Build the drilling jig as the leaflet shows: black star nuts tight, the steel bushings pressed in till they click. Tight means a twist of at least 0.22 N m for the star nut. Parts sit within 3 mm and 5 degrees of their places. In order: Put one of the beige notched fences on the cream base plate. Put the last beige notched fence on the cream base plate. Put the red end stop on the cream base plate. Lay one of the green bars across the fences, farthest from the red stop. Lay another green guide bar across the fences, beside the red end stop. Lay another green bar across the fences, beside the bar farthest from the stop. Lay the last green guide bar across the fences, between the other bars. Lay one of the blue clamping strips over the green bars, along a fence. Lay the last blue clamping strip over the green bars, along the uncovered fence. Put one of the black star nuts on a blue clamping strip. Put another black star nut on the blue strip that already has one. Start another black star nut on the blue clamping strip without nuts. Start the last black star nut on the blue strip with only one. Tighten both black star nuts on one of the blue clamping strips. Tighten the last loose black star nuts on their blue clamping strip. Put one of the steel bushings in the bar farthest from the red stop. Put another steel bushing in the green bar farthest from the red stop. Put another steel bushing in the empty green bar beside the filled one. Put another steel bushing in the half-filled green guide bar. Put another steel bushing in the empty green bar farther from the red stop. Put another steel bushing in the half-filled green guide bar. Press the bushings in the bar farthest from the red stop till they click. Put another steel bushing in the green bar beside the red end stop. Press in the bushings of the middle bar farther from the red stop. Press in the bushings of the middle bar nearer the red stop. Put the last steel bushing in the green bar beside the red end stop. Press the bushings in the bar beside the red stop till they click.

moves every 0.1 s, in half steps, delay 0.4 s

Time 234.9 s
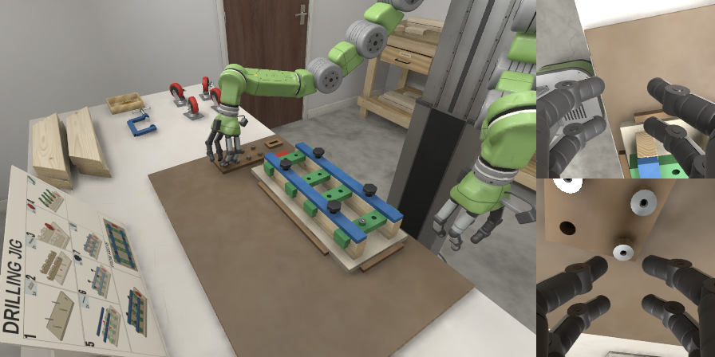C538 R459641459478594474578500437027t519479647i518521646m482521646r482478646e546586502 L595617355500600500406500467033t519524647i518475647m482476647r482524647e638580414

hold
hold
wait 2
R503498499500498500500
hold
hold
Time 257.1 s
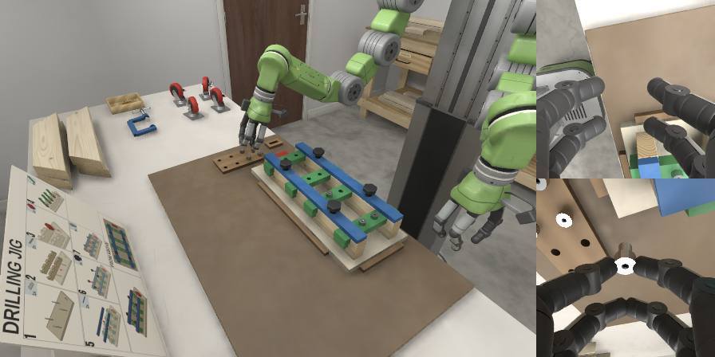C538 R487619452466594492523500403010t518487645i518513645m482505642r482495642e566595496 L595617355500600500406500467033t519524647i518475647m482476647r482524647e637580414

R595496429
R594506430
R594516433
R594522433
R591522434
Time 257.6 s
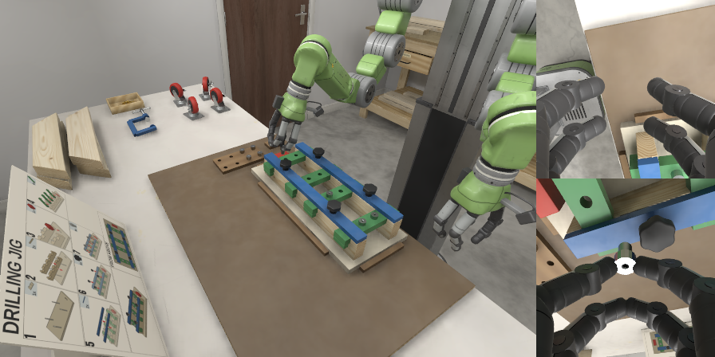C538 R510613434466594492523500403010t518487645i518513645m482505642r482495642e575594488 L595617355500600500406500467033t519524647i518475647m482476647r482524647e637580414

R588520436
R578522444
R552526464
R529526483
R509516496
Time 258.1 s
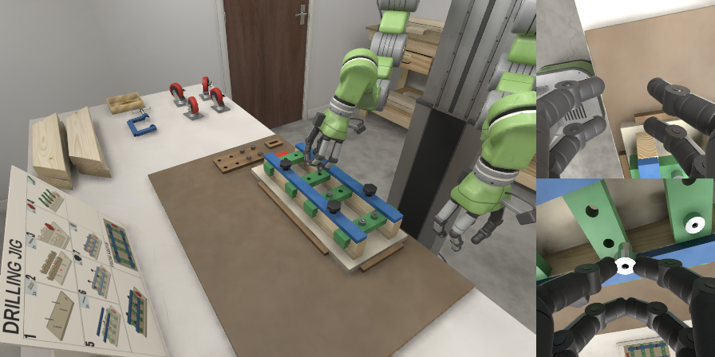C538 R534617415466594492523500403010t518487645i518513645m482505642r482495642e585595481 L595617355500600500406500467033t519524647i518475647m482476647r482524647e637580414

hold
hold
R501498503
hold
R502500504
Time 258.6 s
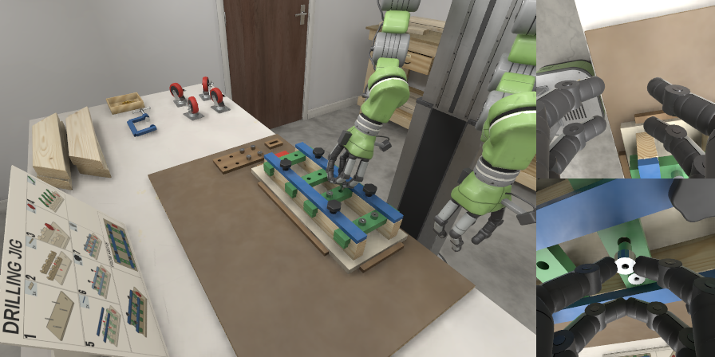C538 R544623408466594492523500403010t518487645i518513645m482505642r482495642e588596479 L595617355500600500406500467033t519524647i518475647m482476647r482524647e637580414

R500502504
R500506504
R500508504
R501512503
R501512503
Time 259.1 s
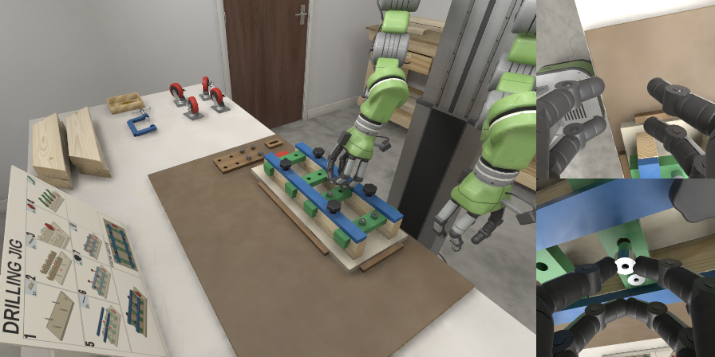C538 R544623408467594492523500403010t518487645i518513645m482505642r482495642e588596480 L595617355500600500406500467033t519524647i518475647m482476647r482524647e637580414

hold
hold
hold
R501502503t500515493i500478490m500484491r500517491
R501506503t500499500i500499500m500499500r500501500
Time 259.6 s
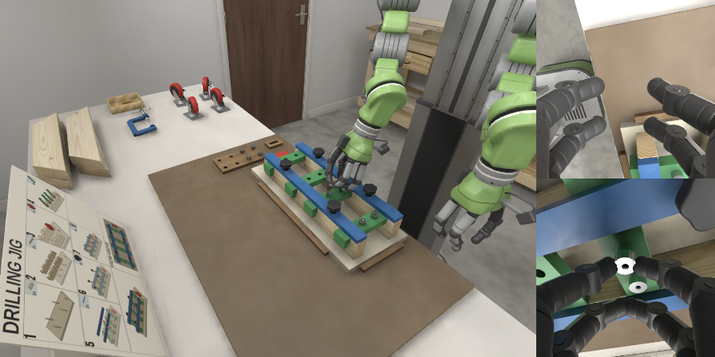C538 R544626408467594492523500403010t518487645i518513645m482505642r482495642e589597480 L595617355500600500406500467033t519524647i518475647m482476647r482524647e637580414

Ri500501500m500501500r500499500
R501500503t500499500i500501500m500501500r500499500
Rt500499499i500501499m500501499r500499499
Rt500498500i500502500m500502500r500498500
Rt500497500i500503500m500502500r500497500
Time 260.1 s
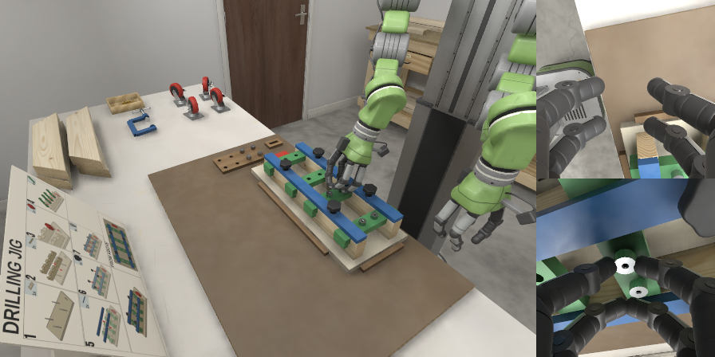C538 R544627408467594492523500403014t518485645i518515646m482507643r482494643e589598481 L595617355500600500406500467033t519524647i518475647m482476647r482524647e637580414

Rm500504501r500496501
Rt500498501i500503500m500508502r500492502
R501496503t500498501i500502501m500510503r500491503
R500480504t500498501i500502501m500509503r500491503
R494464510500498500500t500498501r500494502
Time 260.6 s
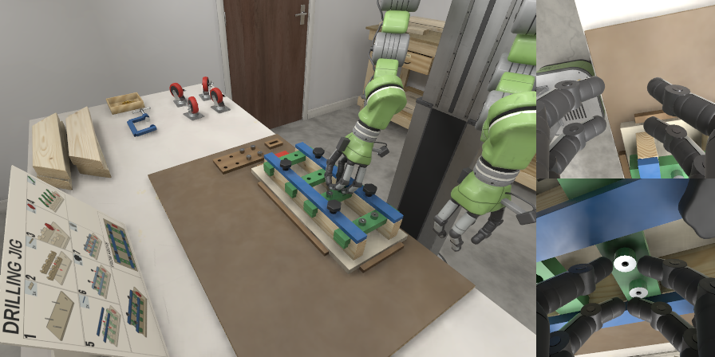C538 R544627408467594492523500403020t518482645i518518646m482509643r482490643e589598481 L595617355500600500406500467033t519524647i518475647m482476647r482524647e637580414

R474464531500492500500i500501500m500503501
R450474556501486498500m500502501r500498501
R432486574501484498500
R424492580501482498500
R423494582501480498500
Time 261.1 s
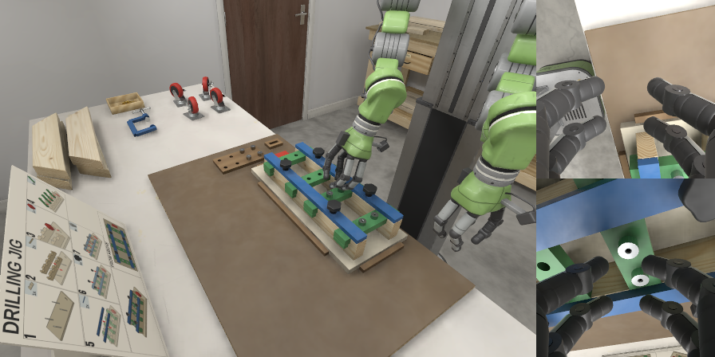C538 R542622410467594491525500403026t518479647i518521647m482520646r482480646e587597481 L595617355500600500406500467033t519524647i518475647m482476647r482524647e637580414

R424494580500480500500
R424496580502480501500
R424496580502480501500
R424500580502480501500
R424504580502480501500
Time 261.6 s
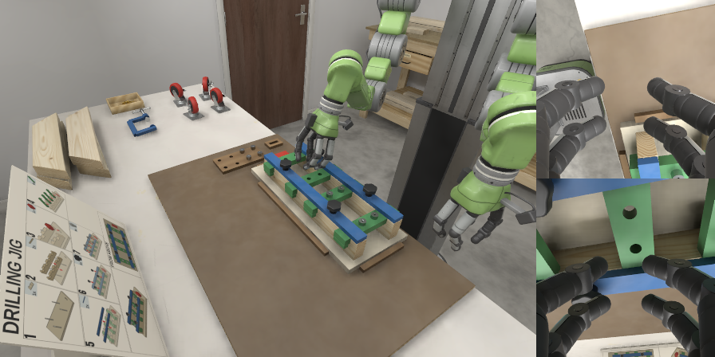C538 R523620430470594486542499409026t518479647i518521646m482521647r482479647e581599493 L595617355500600500406500467033t519524647i518475647m482476647r482524647e637580414

R424510580500480500500
R424514580499480502500
R426522579499482502500
R427528578501482503500
R428534576501482503500
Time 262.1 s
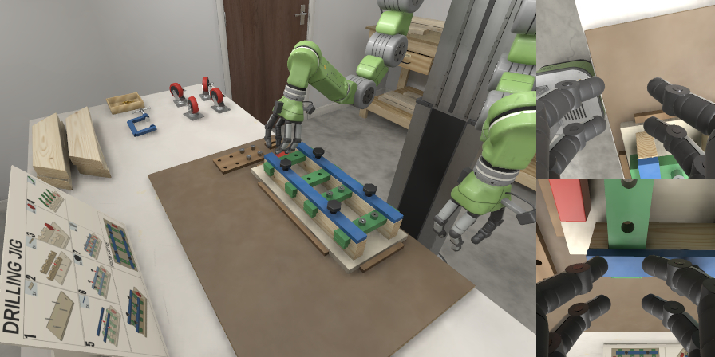C538 R502620450474595481558500419026t518479647i518521646m482521647r482479647e573600501 L595617355500600500406500467033t519524647i518475647m482476647r482524647e637580414

R432540574501482503500
R433544572499482502500
R435544568499484502500
R453548551501488503500
R471550532501492503500
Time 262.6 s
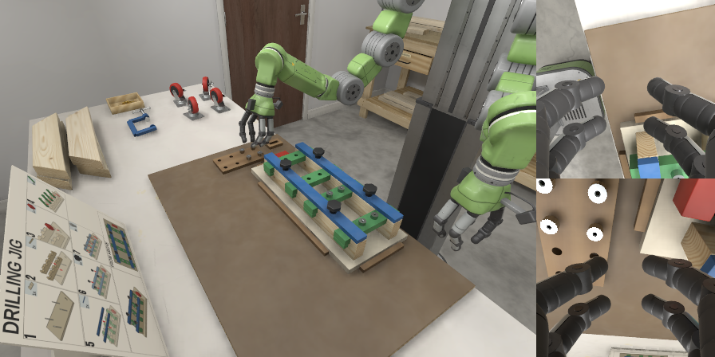C538 R483629470477594477571500430026t518479647i518521646m482521647r482479647e565599509 L595617355500600500406500467033t519524647i518475647m482476647r482524647e637580414

R489542514
R501528503
R504514500
hold
hold
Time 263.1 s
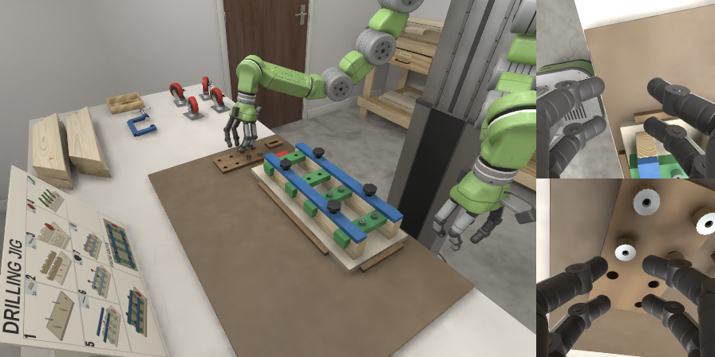C538 R472641481479594474578500438026t518479647i518521646m482521647r482479647e559598514 L595617355500600500406500467033t519524647i518475647m482476647r482524647e637580414

hold
hold
hold
R501498498
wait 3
R503498499498504499500t500506500i500495500m500494500r500506500
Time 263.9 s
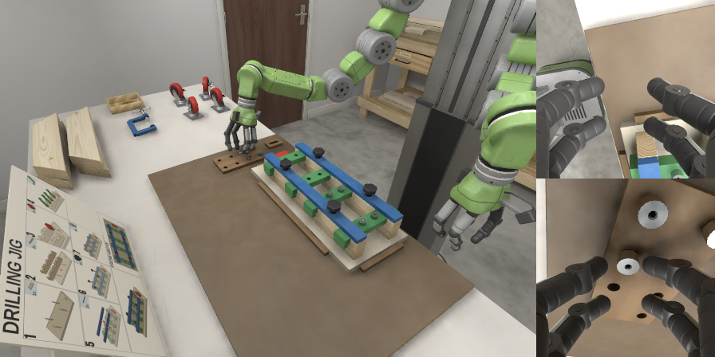C538 R472643481478594474578501437026t518479647i518521646m482521647r482479647e560599514 L595617355500600500406500467033t519524647i518475647m482476647r482524647e637580414

R504498498498506499500t500511500i500489500m500489500r500511500
Rt500508497i500489496m500489496r500512496
R503500502500502500500t500501500i500499500m500498500r500502500
Rm500498500r500502500
R502498501t500514495i500483494m500485494r500515494
Rt500525487i500466482m500468482r500532481
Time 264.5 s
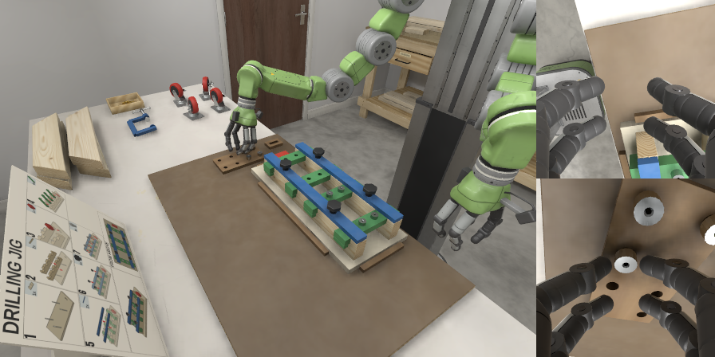C538 R472643480478594474576500435014t518486647i518516647m482515647r482485647e560599513 L595617355500600500406500467033t519524647i518475647m482476647r482524647e637580414

R502494501t500532481i500457471m500462473r500538472
R502478501t500529483i500459473m500468477r500532477
R503462499t500528484i500460474m500469478r500531478
R509450494i500461475m500470479r500531479
R517444484t500527485m500471480r500530479
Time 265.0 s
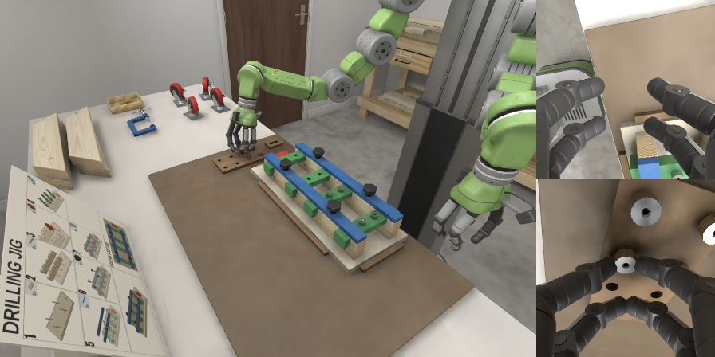C538 R473643480478594474576500435011t518487646i518514646m482505643r482495643e560599513 L595617355500600500406500467033t519524647i518475647m482476647r482524647e637580414

R537446462r500530480
R556452438t500526485i500461476
R569454425i500462476r500529480
R571454421t500526486m500472481
R572456420
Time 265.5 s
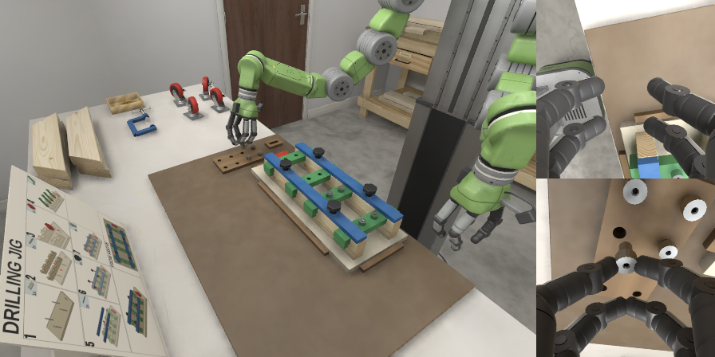C538 R475632478477594474576500435010t518488646i518514646m482505643r482495643e561598512 L595617355500600500406500467033t519524647i518475647m482476647r482524647e637580414

R572458420
R575466419
R573472418
R576476417
R576478417
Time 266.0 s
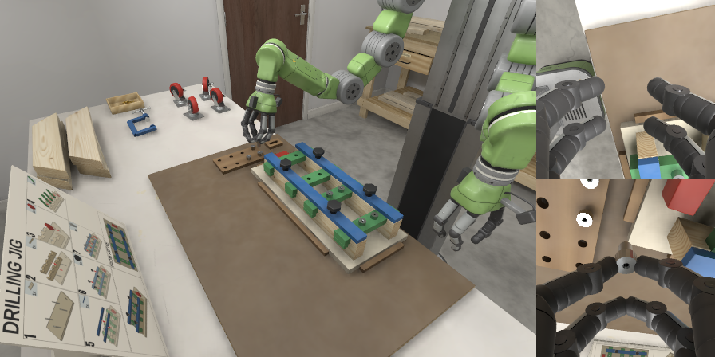C538 R492621458477594474576500435010t518488646i518514646m482505643r482495643e568598504 L595617355500600500406500467033t519524647i518475647m482476647r482524647e637580414

R576488417
R573500418
R568520426
R558536439
R537540462
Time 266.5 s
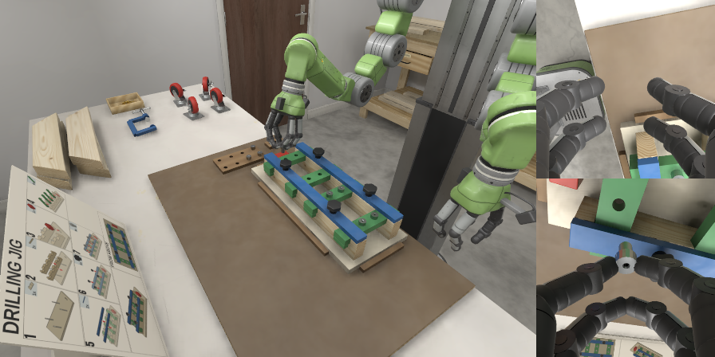C538 R511614436477594474576500435010t518488646i518514646m482505643r482495643e574597495 L595617355500600500406500467033t519524647i518475647m482476647r482524647e637580414

R519534481
R507520497
R502506504
hold
R501498503
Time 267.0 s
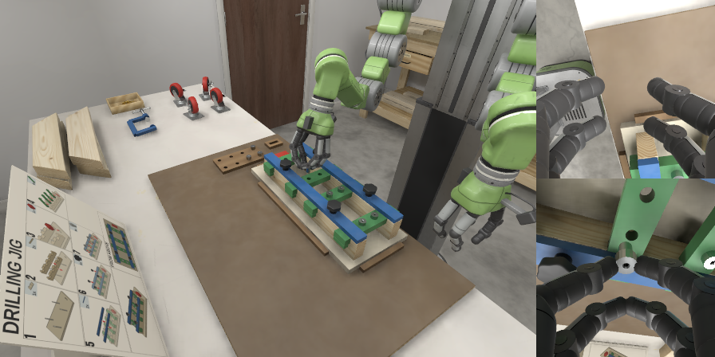C538 R525621420478594475576500435010t518488646i518514646m482505643r482495643e580599491 L595617355500600500406500467033t519524647i518475647m482476647r482524647e637580414

hold
hold
hold
R500500504
hold
hold
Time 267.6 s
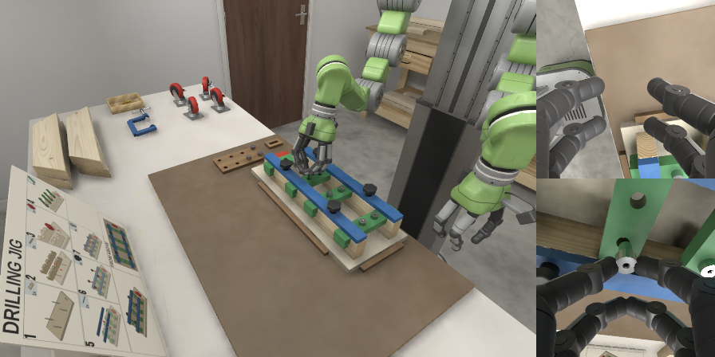C538 R525623420478594474576500435010t518488646i518514646m482505643r482495643e580599492 L595617355500600500406500467033t519524647i518475647m482476647r482524647e637580414

hold
R500500504
R500502504
R500504504
R500508504
R501510503
R501512503
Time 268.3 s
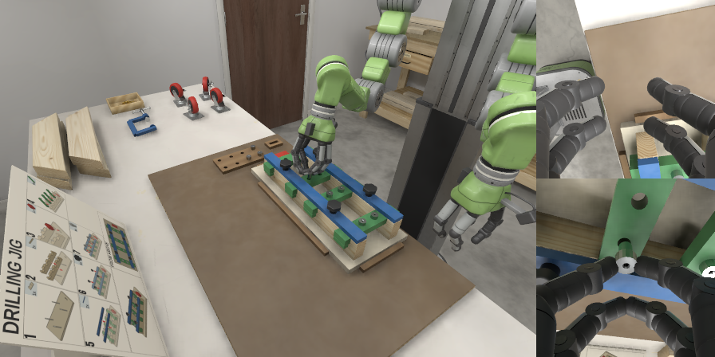C538 R525623420478594474576500435010t518488646i518514646m482505643r482495643e580600492 L595617355500600500406500467033t519524647i518475647m482476647r482524647e637580414

R501508503499500502500
Rt500525486r500528481
hold
hold
R501502503t500513494i500479490m500485492r500516492
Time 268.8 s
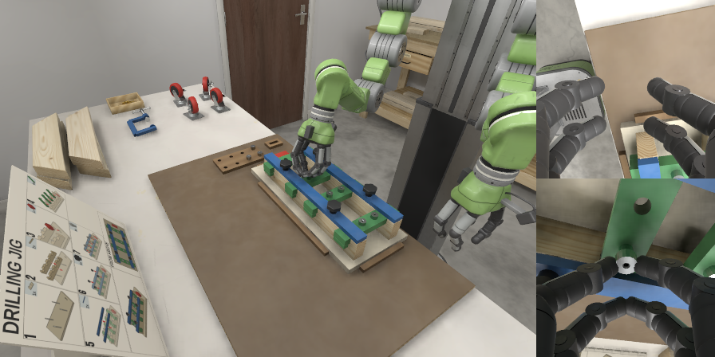C538 R525626421478594474576500435010t518488646i518514646m482505643r482495643e581601493 L595617355500600500406500467033t519524647i518475647m482476647r482524647e637580414

R501504503t500501500i500499500m500499500r500501500
R501504503t500499500i500501500m500501500r500499500
Rt500499500i500501500m500501500r500499500
Rt500498499i500501499m500501499r500499499
Rt500498499i500502499m500502499r500498499
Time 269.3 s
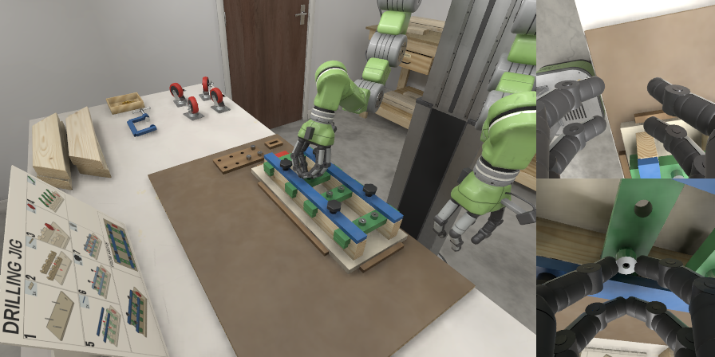C538 R525627421477594474576500435011t518487646i518515646m482505643r482495644e581601493 L595617355500600500406500467033t519524647i518475647m482476647r482524647e637580414

Rt500493500i500506500m500510501r500490501
Rt500494501m500511503r500489503
Rt500496501i500503501m500511503r500490503
R501496503r500494502
R500480504m500504501r500496501
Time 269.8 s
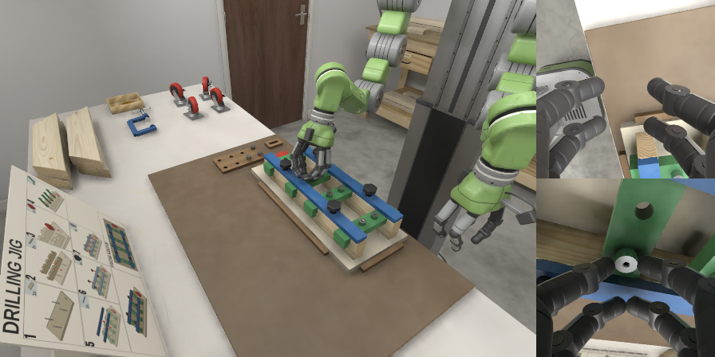C538 R525627421477594474576500435018t518484646i518518646m482508643r482492643e581601493 L595617355500600500406500467033t519524647i518475647m482476647r482524647e637580414

R495460509
R475448529
R454450554500498500500r500499500
R435466573
R427486582
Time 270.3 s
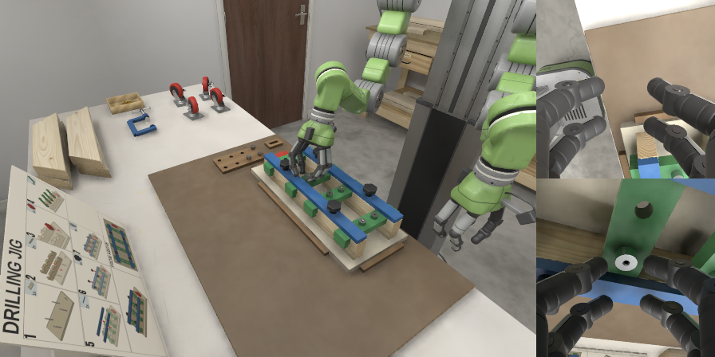C538 R525625421477594474576500435027t518479647i518522647m482520646r482480647e580600492 L595617355500600500406500467033t519524647i518475647m482476647r482524647e637580414

R423502584
R423512584502498501500
R425520586
R426526584
R429534579
